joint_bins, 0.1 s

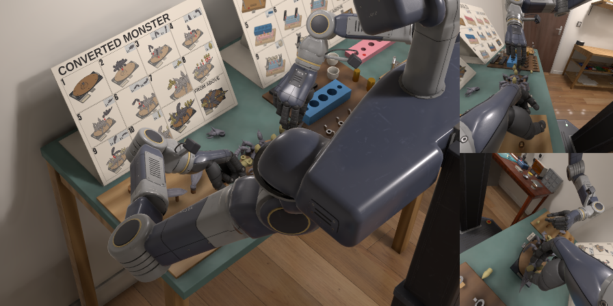R joints 56 70 -99 82 109 -72 -85, 431 -185 89, 0 1 -100, -24 97 1, 16, tips 15 31 125, 24 62 125, 6 63 126, -10 40 66, -21 39 59. L joints 39 55 -92 68 115 -79 -40, 367 52 79, -69 -17 -70, -23 97 0, 13, tips 15 -27 125, 15 -67 126, 7 -44 74, -10 -40 66, -21 -39 60. Torso joints 648. Base. Camera -402 787 1345, 50 -46 -73, -66 -75 1

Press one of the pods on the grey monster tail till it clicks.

128 127 128 127 127 128 127 43 128 128 128 128 128 128 128 128 128 128 128 128 128 128 128 128 128 128 128 128 128 128 36 128 128 128 128 128 128 128 128 128 128 128 128 128 128 128 128 128 128 128
